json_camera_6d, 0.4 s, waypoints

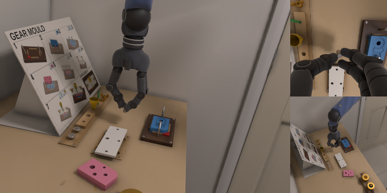R -60 19 843, -14 91 39, 98 19 -10, 2, tips 0 -13 176, 15 13 178, -15 9 177. Base. Camera 1243, 16 -91 -38
{"arm": {"position": [-0.060, 0.019, 0.843], "rotation": [0.165, -0.369, 0.915, 0.977, 0.191, -0.100], "gripper": 0.002, "thumb": [0.000, -0.013, 0.176], "index": [0.015, 0.013, 0.178], "middle": [-0.015, 0.009, 0.177]}, "base": [0.000, 0.000, 0.000]}

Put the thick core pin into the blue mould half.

{"arm": {"position": [0.044, 0.028, 0.852], "rotation": [0.118, -0.375, 0.920, 0.984, 0.168, -0.057], "gripper": 0.000, "thumb": [0.000, -0.010, 0.175], "index": [0.015, 0.009, 0.177], "middle": [-0.015, 0.009, 0.177]}, "base": [0.000, 0.000, 0.000]}
